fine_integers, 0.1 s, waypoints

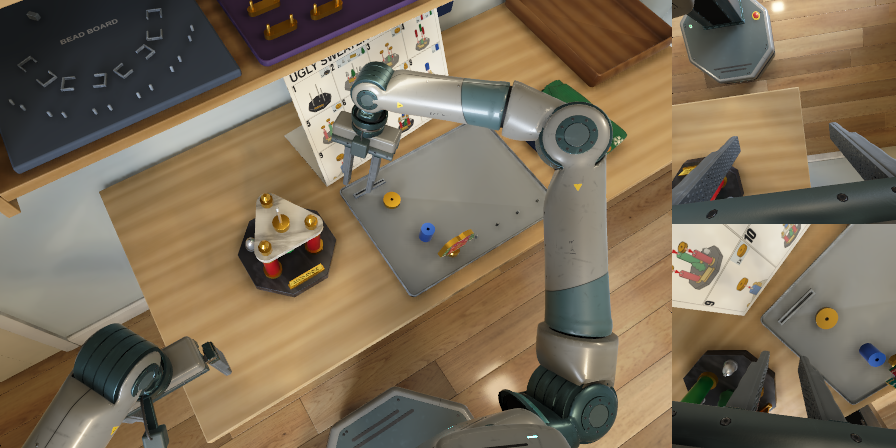R 645 -185 121, -12 16 -98, -80 -60 0, 42. L 405 294 242, 0 1 -100, 0 100 1, 128. Base. Camera 204 124 1054, 37 -21 -91, -51 -86 -1
64450,-18526,12085,-27163,13589,2763,4197,40482,29442,24164,14,-31403,-79,12800,0,0,0

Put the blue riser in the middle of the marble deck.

64454,-18379,12113,-27197,13600,2734,4197,40492,29590,24109,18,-31410,-13,12800,-527,4482,-526
